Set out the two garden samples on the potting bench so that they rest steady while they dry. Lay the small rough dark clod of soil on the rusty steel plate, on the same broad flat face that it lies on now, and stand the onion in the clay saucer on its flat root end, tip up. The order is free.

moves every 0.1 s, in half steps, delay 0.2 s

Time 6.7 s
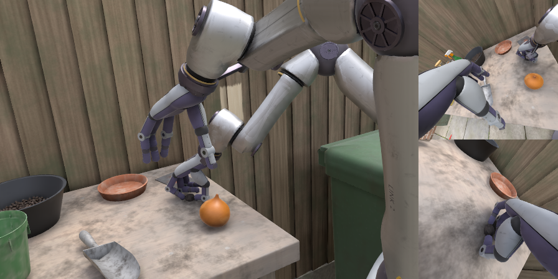C517 R478609483500600499410500545008t517529612i525573613m506535594r489529584 L484551410500600500580500440106t517512636i528385637m506384638r482384634

Rm500498495r500499495
Rm500498495r500499495
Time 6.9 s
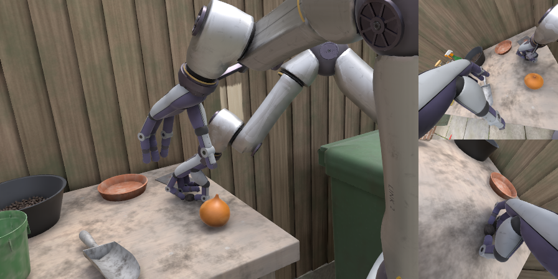C517 R478609483500600499410500545007t517529613i525572613m506534592r489529582 L484551410500600500580500440106t517512636i528385637m505384638r482384634

Rm500499495r500499495
Rm500499495r500499495
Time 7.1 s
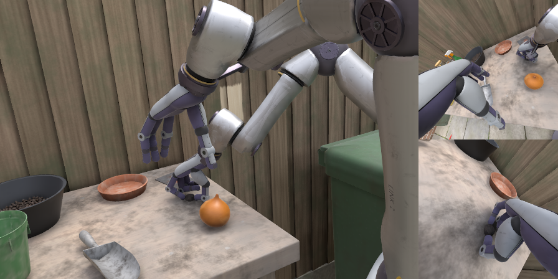C517 R478609483500600499410500545006t517530613i525572613m506532588r489528578 L484551410500600500580500440106t517512636i528385637m505384638r482384634

Rm500499495r500500495
Rm500499495
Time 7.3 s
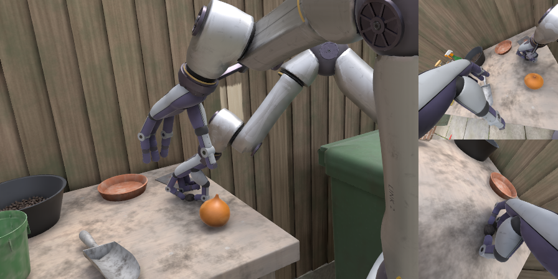C517 R478609483500600499410500545006t517530613i525572613m505532585r489527575 L484551410500600500580500440106t517512636i528385637m506384638r482384634

hold
Rm500501497r500501498
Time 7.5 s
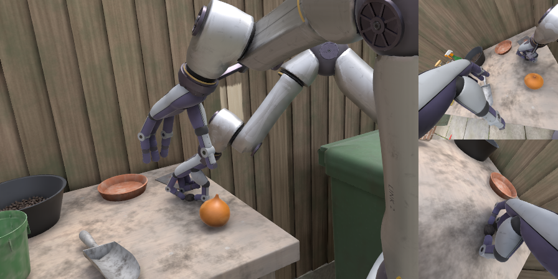C517 R478609483500600499410500545005t517530613i525572613m505531582r489527572 L484551410500600500580500440106t517512636i528385637m505384638r482384634

R500498500
R499492502
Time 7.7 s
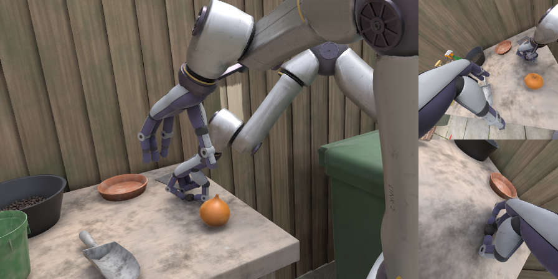C517 R478609483500600499410500545005t517530613i525572613m506531580r489527572 L484551410500600500580500440106t517512636i528385637m505384638r482384634

R494484513
R490482528500502500500
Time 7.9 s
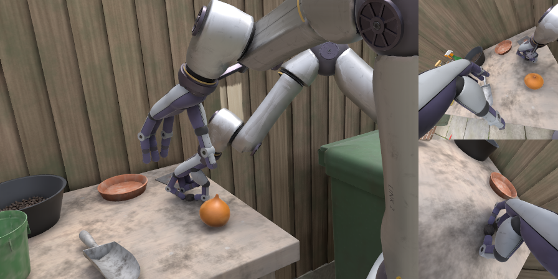C517 R478608483500600499410501545006t517530613i525572613m506532579r489528570 L484551410500600500580500440106t517512636i528385637m506384638r482384634

R483486551500504500500
R478490571502506501500
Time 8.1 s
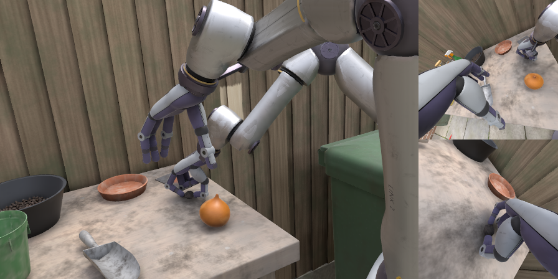C517 R478606485500600499411501545006t518530613i525572613m505532579r489528570 L484551410500600500580500440106t517512636i528385637m505384638r482384634

R471492585502508501500
R470496591502510501500
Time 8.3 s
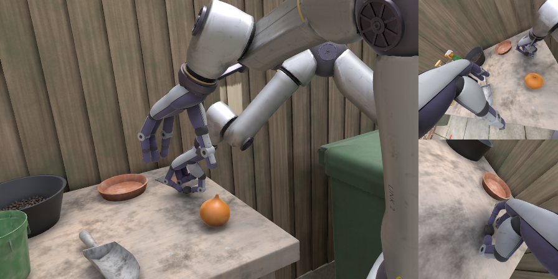C517 R475605493500600499412501547006t518530613i525572613m506532579r489528570 L484551410500600500580500440106t517512636i528385637m506384638r482384634

R471500587502508501500
R473502580502506501500
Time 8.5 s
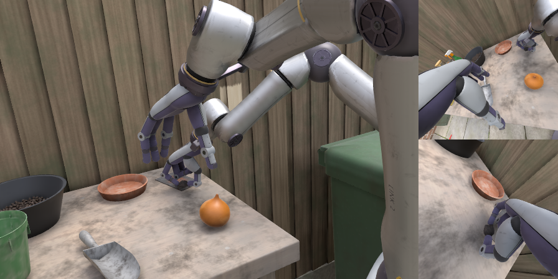C517 R472605503500600499413501550006t518530613i525572613m505532579r489528570 L484551410499600500580500440106t517512636i528385637m506384638r482384634

R479504559
R487504538502502501500
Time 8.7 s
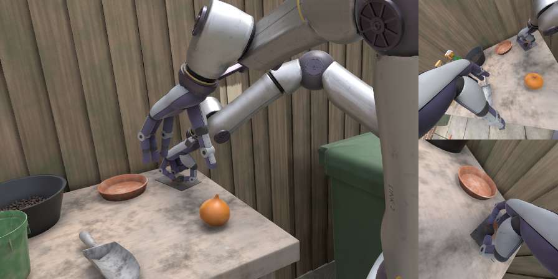C517 R469605511500600499414501552006t518530613i525572613m505532579r489528570 L484551410499600500580500440106t517512636i528385637m506384638r482384634

R495502519
hold
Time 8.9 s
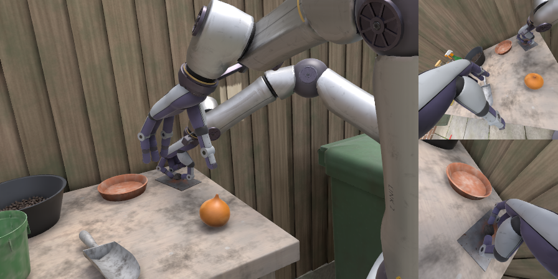C517 R468605516500600499415501552006t518530613i525572613m506532579r489528570 L484551410499600500580500440106t517512636i528385637m506384638r482384634

hold
hold
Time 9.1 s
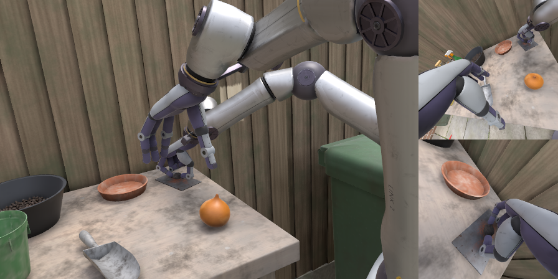C517 R467606517500600500415500552006t518530613i525572613m505532579r489528570 L484551410500600500580500440106t517512636i528385637m505384638r482384634

R500502500
R500508500499500502500
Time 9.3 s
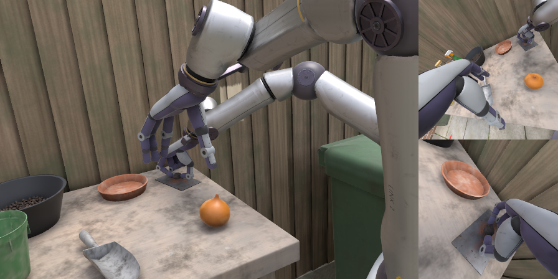C517 R467605517500600500415500553006t518530613i525572613m506532579r489528570 L484551410500600500580500440106t517512636i528385637m506384638r482384634

R500510500
R500510500
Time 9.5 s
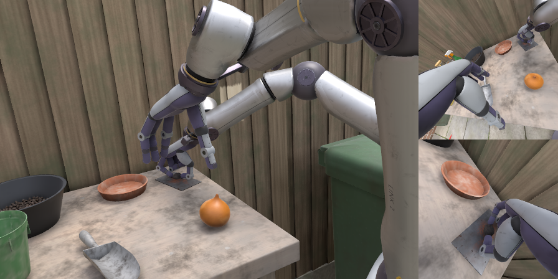C517 R467606517500600500415500552006t518530613i525572613m505532579r489528570 L484551410500600500580500440106t517512636i528385637m505384638r482384634

R500508500
R500508500
